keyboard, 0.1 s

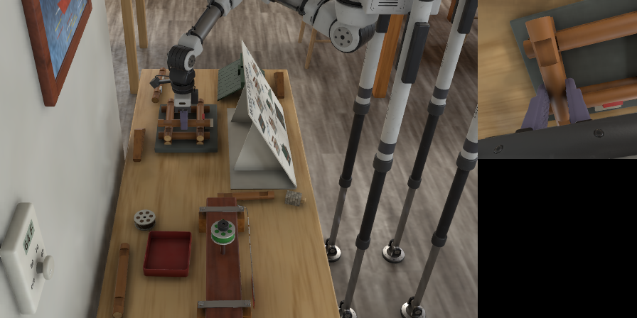R -140 1012 1435, 0 100 -1, -4 1 100, 22. Base. Camera 1094, 2 63 78, 100 -3 0

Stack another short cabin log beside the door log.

> f6 x22
